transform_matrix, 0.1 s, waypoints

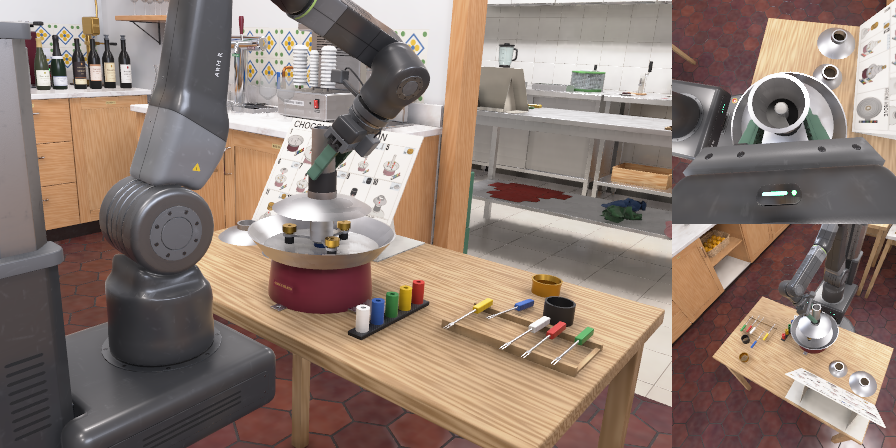R 426 32 1001, -16 61 -78, 97 25 0, 50. Base. Camera -366 -697 1219, 72 63 -29, 67 -75 3
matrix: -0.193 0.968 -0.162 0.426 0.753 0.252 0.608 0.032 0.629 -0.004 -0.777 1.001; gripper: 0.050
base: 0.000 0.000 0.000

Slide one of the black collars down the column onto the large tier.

matrix: -0.192 0.968 -0.163 0.426 0.754 0.252 0.606 0.032 0.628 -0.006 -0.778 1.001; gripper: 0.064
base: 0.000 0.000 0.001
